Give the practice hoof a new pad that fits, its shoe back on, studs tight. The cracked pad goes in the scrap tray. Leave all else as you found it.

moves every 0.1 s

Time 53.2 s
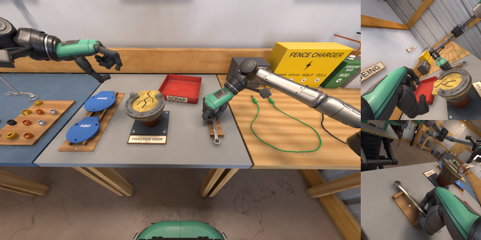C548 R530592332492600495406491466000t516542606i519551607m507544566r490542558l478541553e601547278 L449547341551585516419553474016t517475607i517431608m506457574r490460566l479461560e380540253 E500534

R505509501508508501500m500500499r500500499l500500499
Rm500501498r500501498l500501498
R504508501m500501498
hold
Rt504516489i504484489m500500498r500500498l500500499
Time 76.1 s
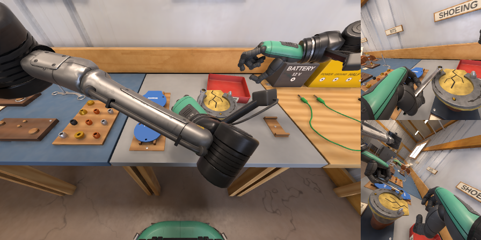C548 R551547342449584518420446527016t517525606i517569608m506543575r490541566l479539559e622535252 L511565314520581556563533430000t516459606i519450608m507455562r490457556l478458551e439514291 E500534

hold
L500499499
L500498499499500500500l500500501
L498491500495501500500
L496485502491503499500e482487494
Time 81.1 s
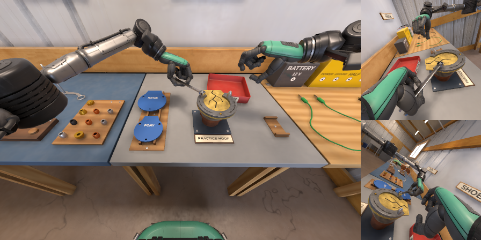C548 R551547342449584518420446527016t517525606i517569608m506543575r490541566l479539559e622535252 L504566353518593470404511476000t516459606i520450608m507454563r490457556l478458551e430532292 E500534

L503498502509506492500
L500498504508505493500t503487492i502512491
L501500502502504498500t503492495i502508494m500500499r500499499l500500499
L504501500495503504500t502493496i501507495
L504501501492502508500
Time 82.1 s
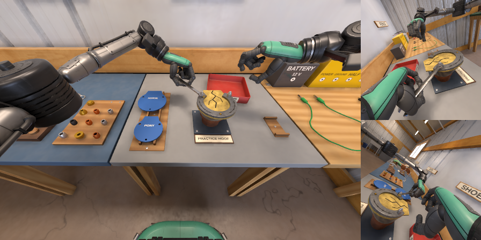C548 R551548342449584518420446527016t517525606i517569608m506543575r490541566l479539559e622535252 L506567355519594471402515486000t516459606i521450608m507454563r490456556l478458550e437532294 E500534

L493501496500493500500t502491495i500508494
L497502496496494504500t502492496i500507495
L502501499496499503500
L503500502500503500500
L502500502501504498500t503491495i502509494r499500500
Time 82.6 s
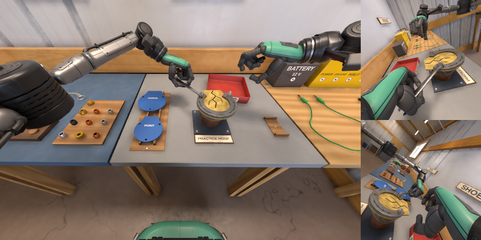C548 R551548342449584518420446527016t517525606i517569608m506543575r490541566l479539559e622535252 L505567354519594471403514482000t516458606i519449608m507454563r490456556l478458550e432532293 E500534

L500500500501502499500t503492495m500500499
Lt503493496i502508495
hold
L500499499500499500500
L496499496499495498500
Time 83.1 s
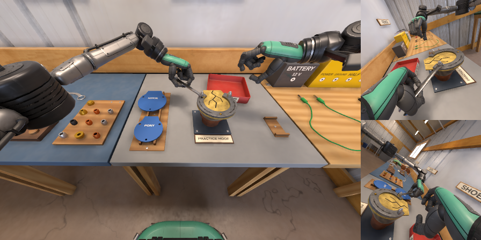C548 R551548342449584518420446527016t517525606i517569608m506543575r490541566l479539559e622535252 L505568354520594471403515481000t516459606i519450608m507455562r489456556l478458550e433533293 E500534

L491499493498491496500
L487500490498488495500t503491495i502508494m500500501
L488500489498487496500t503492496i502508495e460501486
L489500488499485497500e460497484
L490498486499483499500
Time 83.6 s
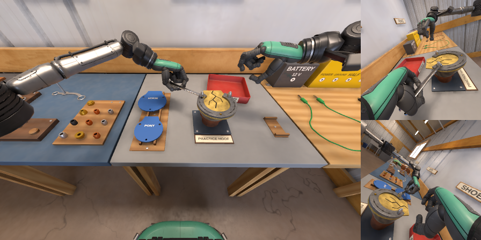C548 R551548342449584518420446527016t517525606i517569608m506543575r490541566l479539559e622535252 L500568349532591475411520459000t516459606i519450608m507455563r489456556l478458550e414534287 E500534

L490499484499481500500
L491499484500480500500t503491495i502509494
L493500483500481500500t504489493i503511492
L495499483500481500500t504487492i503512491
L496499482500481500500t504485491i503514490e481477481
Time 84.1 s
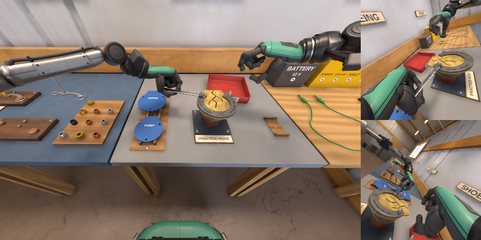C548 R551548342449584518420446527016t517525606i517569608m506543575r490541566l479539559e622535252 L496568342538592487430520431000t516459606i519450608m507455563r489456556l478458550e398529276 E500534

L497499482500481499500t505484489i504515488
L499498481499481499500t505483489i504516488
L500499481499481500500
L501499482499480500500
L502500482499480500500t504484490i503515489l500500501
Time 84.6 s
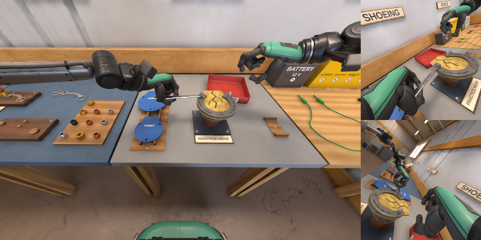C548 R551548342449584518420446527016t517525606i517569608m506543575r490541566l479539559e622535252 L496568333541591501458520412000t516458606i519450608m507455563r489456556l478458550e392518269 E500534

L503500483499480500500t504485490e499495498
L504499484500480500500r500501501e502497503
L505499484500480500500i503514489m500501500e507497507
L506499484500480500500
L507500484500481500500l501500500
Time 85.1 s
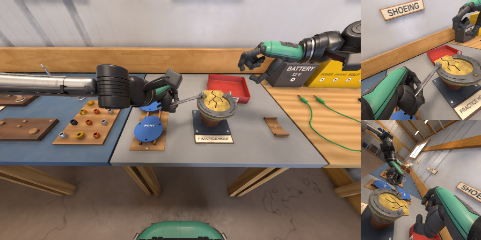C548 R551548342449584518420446527016t517525606i517569608m506543575r490541566l479539559e622535252 L498568325538591515491520402000t516458606i519450608m507455563r490457557l478458551e394516270 E500534

L509500484500481500500
L510499485499480500500
L510499486499480500500e533488520
L511500487499480501500
L511499488500482501500
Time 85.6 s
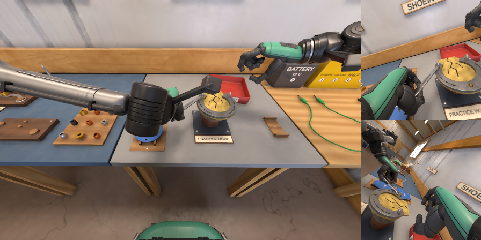C547 R551548342449584518420446527016t517525606i517569608m506543575r490541566l479539559e622535252 L503568318531591527525520405000t516458606i519450608m507455563r490457557l478458551e407512280 E500534

L507500492500489500500t504486491i503513490
L502500497500495500500t504485490i503514489
Lt504486491i503513490
Lt503490494i502510493
L500499500500501500500t503494496i502507495r500499499
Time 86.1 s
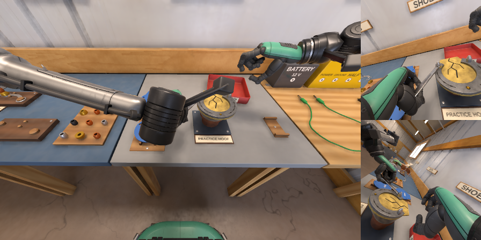C547 R551548342449584518420446527016t517525606i517569608m506543575r490541566l479539559e622535252 L504568317529591529532520407000t516458606i519450608m507455563r490457557l478458551e414511283 E500534

L499500502503502498500
L496501503506502495500t503493496
L495501504506503494500t503492496
L495499504506505496500
L496498504510505501500t503490495i502509494
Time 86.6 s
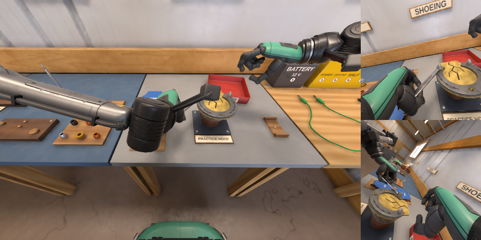C548 R551548342449584518420446527016t517525606i517569608m506543575r490541566l479539559e622535252 L503568319536586535528525407000t516459606i519450608m507455563r490457556l478458551e409514281 E500534

L497498502512504504500t503489494i502510493e500496499
L500497499506500499500t504488493i503511492
L503497497497496491500
L504497496492494486500
L503498496492496487500t504486491i503513490r500501500
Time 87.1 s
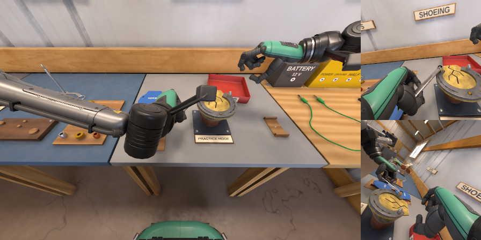C548 R551547342449584518420446527016t517525606i517569608m506543575r490541566l479539559e622535252 L503567319544582538533525409000t516459606i519450608m507455563r490456556l478458551e408515281 E500534

L500498500500500495500t503489494i502510493
L497498502507504504500
L498497502509503506500t503493496i502507495
L500497500507500504500i501506495
Lt503491495i502510493
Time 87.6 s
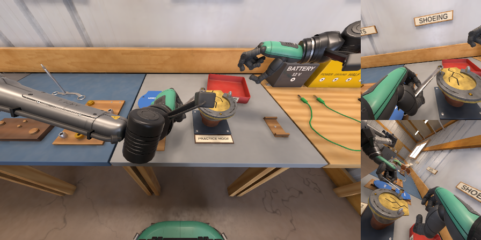C548 R551548342449584518420446527016t517525606i517569608m506543575r490541566l479539559e622535252 L503566319542579544530534411000t516459606i519450608m507455563r490457556l478458551e407516281 E500534

L500499499502499500500t504489493i503511492
Lt504487492i503512491
L500500499500500500500t504485491i503514490
R502499498 L500499500499500501500t505483489i504516488
R512496493500504501500 L500491500495500503500i504517487e500489497
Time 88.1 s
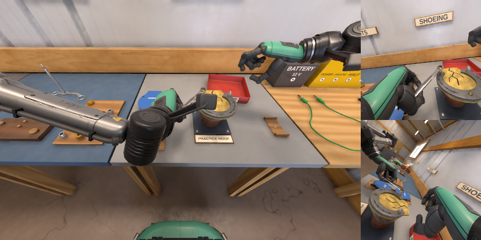C548 R551548342449584518420446527016t517525606i517569608m506543575r490541566l479539559e622535252 L503566319541579545531534411000t516459606i519450608m507455563r490457556l478458551e408516281 E500534

R524492486501508502500e507500487 L500483500491500504500e499483494
R535489479501512503500e515495456 L502480500491505505500
R541488474502515503500 L504484501492511504500t504486491i503512490
R544485472502516503500 L505490503495516502500t505483488i504517486
R543487472501515503500 L505495504498519501500
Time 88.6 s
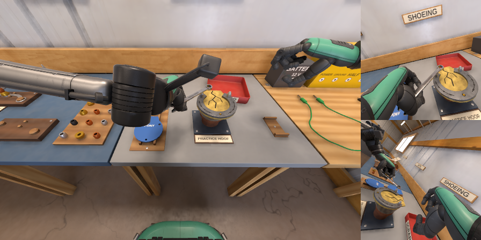C547 R571542331451581532432441543016t517525606i517569608m506543575r490541566l479539559e628532230 L505559320541587527514523404000t516459606i519450608m507455563r490457556l478458551e404511277 E500534

R543487474502515503500 L505498505499520500500
R543487475502515503500 L506497505499520500500t504486491i503513490
R544486474502515503500e494499452 L506497505499519500500m500500501
R543486474501515503500e492505457 L506497505499519500500t505483488i504517486
R537488477501514503500e491509464 L506497505499519500500
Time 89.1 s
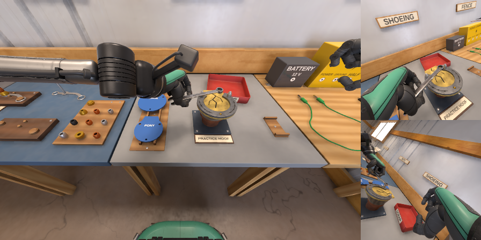C548 R594534319457577548449436558016t517525606i517569608m506543575r490541566l479539559e627531204 L508558322546588509479521404000t516459606i519450608m507455563r490457556l478458551e397514273 E500534

R529491482501511503500e493512475 L506497505499520500500t504486491i503513490e498497495
R517495490e496510487 L506497505499520500500
R507497496500502500500 L507496506499520500500r500500501
L510498505499519500500
L513498504500519500500
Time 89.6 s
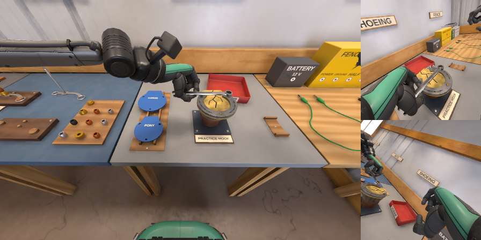C548 R600533315460576551455435561016t517525606i517569608m506543575r490541566l479539559e625534197 L512556323546588491448519417000t516459606i519450608m507455563r490457557l478458551e398513273 E500534

L519498502500519500500
L524499501500520500500
R500500500 L528499500501520500500
L530499499501520500500
L530499498501520500500e531516521
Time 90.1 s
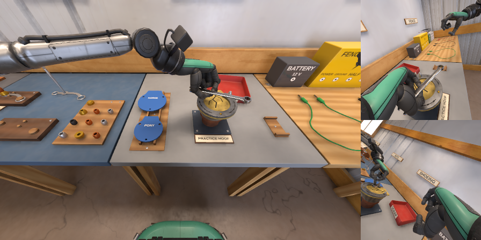C548 R600533315460576551455435561016t517525606i517569608m506543575r490541566l479539559e625534197 L526556323540589476422519440000t516459606i519450608m507455563r490457557l478458551e408520283 E500534

L531500499500520500500
L531500499501519500500
L531500499501519500500
L530500499501519501500
L531500499500519501500
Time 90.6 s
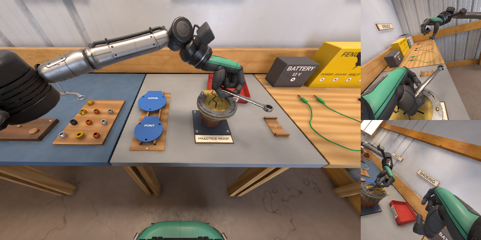C548 R600533315460576551455435561016t517525606i517569608m506543575r490541566l479539559e625534197 L541556322528589464406518470000t516459606i519450608m507455563r490457557l478458551e428529292 E500534

L531500499501519500500
L531499499501519500500e554502503
L527499499501517500500
L523499499500514500500
L513500499500508500500
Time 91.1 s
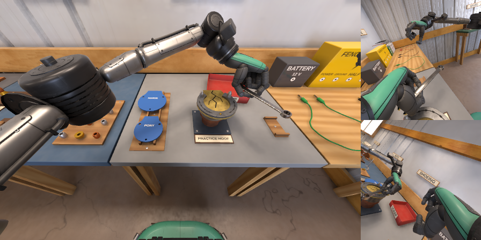C548 R600533315460576551455435561016t517525606i517569608m506543575r490541566l479539559e625534197 L554556321516589458402518499000t516459606i519450608m507455563r490457557l478458551e455530293 E500534

hold
hold
hold
hold
hold
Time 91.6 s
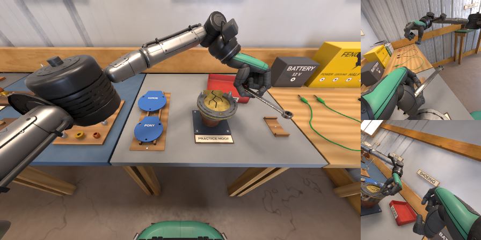C548 R600533315460576551455435561016t517525606i517569608m506543575r490541566l479539559e625534197 L555556321516589458402518500000t516459606i519450608m507455563r490457557l478458551e458530293 E500534

B500497500
B502487500
B504474501
B506461501
B507451501
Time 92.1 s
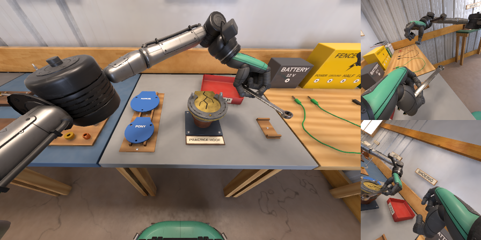C548 R600532315460576551454435561016t517525606i517569608m506543575r490541566l479539559e626534197 L555556321517589458402518500000t516459606i519450608m507455563r490457557l478458551e459530293 E500534

B508446501
B508445501
L499499500 B508450501
B507457501
B505468501
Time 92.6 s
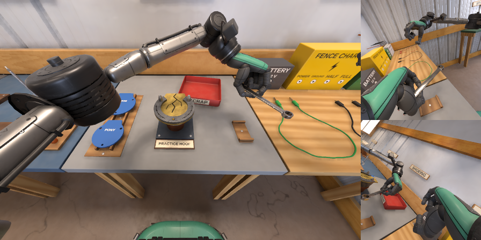C548 R600533315460576551455435561016t517525606i517569608m506543575r490541566l479539559e624534197 L555556321516589458402517500000t516459606i519450608m507455563r490457557l478458551e457530293 E500534

B502481501
hold
hold
hold
hold
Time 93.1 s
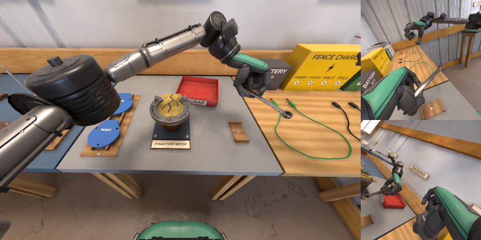C548 R600532315460576551455435561016t517525606i517569608m506543575r490541566l479539559e626534197 L555556321516589458402518500000t516459606i519450608m507455563r490457557l478458551e458530293 E500534

hold
hold
hold
hold
hold
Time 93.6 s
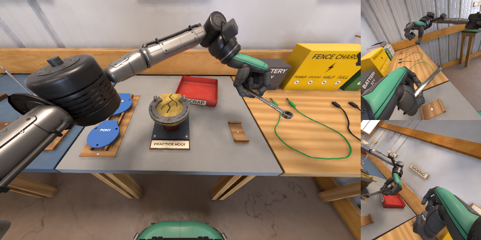C548 R600533315460576551455435561016t517525606i517569608m506543575r490541566l479539559e625534197 L555556321516589458402518500000t516459606i519450608m507455563r490457557l478458551e458530293 E500534

hold
L500509501503503502500
L500518502507507504500
L500527502510510506500
L500531503512511507500
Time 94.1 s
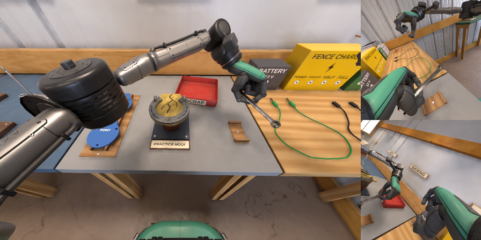C548 R600533315460576551455435561016t517525606i517569608m506543575r490541566l479539559e625534197 L554564322507594466401511512000t516459606i519450608m507455563r490457557l478458551e462531292 E500534

L500534503512512507500
L500533503512512507500
L499533502510511507500
L499531502507508507500
L499526501503504505500
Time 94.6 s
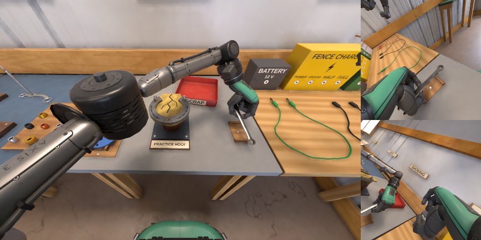C548 R600533315460576551455435561016t517525606i517569608m506543575r490541566l479539559e625534197 L553580324491598481404497529000t516459606i519450608m507455563r490457557l478458551e472535289 E500534

L500521500500501503500
L500515501501500500500t504487492i503512491
L501511500504500496500t503490494i502509493e485503506
L500510500508500492500
L499510500510500488500t503489493i502510492
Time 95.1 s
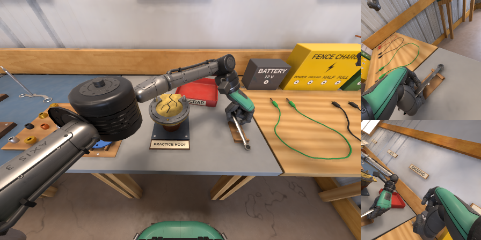C548 R600533315460576551455435561016t517525606i517569608m506543575r490541566l479539559e625534197 L554589325496599489405499530000t516459606i519450608m507455564r490457557l478458551e468538290 E500534

L500509500510500488500t504486491i503513490
L500507500509500490500t504484490i503515489r500500499
L501505499506500494500t504484489i503515488
Lt504484490i503514489
Lt504485490
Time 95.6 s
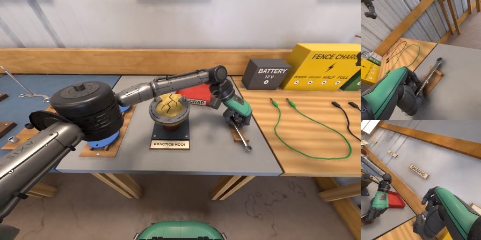C548 R600533315460576551455435561016t517525606i517569608m506543575r490541566l479539559e625534197 L555592325508600500405508531000t516458606i520450608m507455564r490457556l478458551e456542293 E500534

hold
L500499500t504485491i503513490
Lt503494500i501505499m500500502r500501502l500501501
L500498500t499514510i498483510r500501504l501502505
L500497500t499534514i496464513m499499507r500502508l500501505
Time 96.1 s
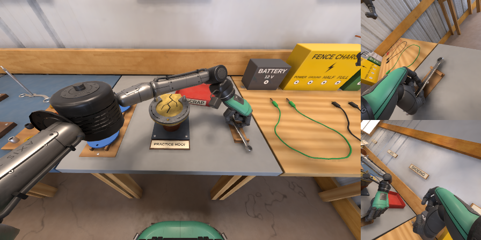C548 R600533315460576551455435561016t517525606i517569608m506543575r490541566l479539559e625534197 L555591325508600500405508531000t517462611i519442615m507455566r490458559l478460554e457541293 E500534

L499497500t498534511i497465510m499500506l500501504
L498499502500500500500t497532505i497478503m500500506r500501505
L498501502t498527501m500501504l501500502
L499497501t500512501m500501503
L499495500t501504500i499500500l501500502
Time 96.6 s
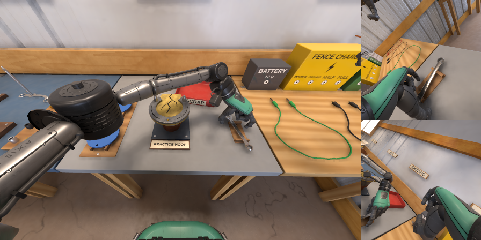C548 R600533315460576551455435561016t517525606i517569608m506543575r490541566l479539559e625534197 L555590325508600500405508531052t515501620i515412621m506456574r490460566l479460558e456541293 E500534

L500492500t499496500i500501500
L500489500t499494500
L500486500t500495500l500500501
L500484500t500497500e499489501
L500481500
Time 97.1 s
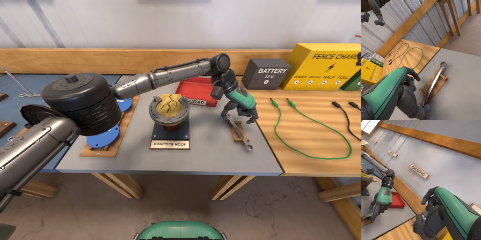C548 R600533315460576551455435561016t517525606i517569608m506543575r490541566l479539559e625534197 L555583325508600500405508531045t514494620i515413621m506456574r490460566l479461559e456537293 E500534

L499481500t500499500
L499487499
Lt501500500
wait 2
Lt505498501i500497500m500500501
L500500500t530483501i502483498m499501515r500501505l500501501
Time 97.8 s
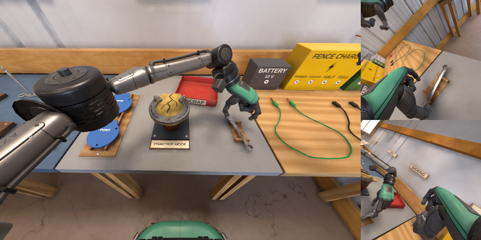C548 R600533315460576551455435561016t517525606i517569608m506543575r490541566l479539559e625534197 L554579325508600500405508531044t516493620i515412621m506456574r490460566l479461560e456535293 E500534

Lt551461491i505463491m498471545r498491535l499500516
Lt551440474i508453479m498419544r494449554l493479540
Lt525431460i508470485m499399513r493405531l482435536
Lt490437460i507482486m500424486r494412500l481420508
Lt482463476i504491492m501467482r499450482l485442486
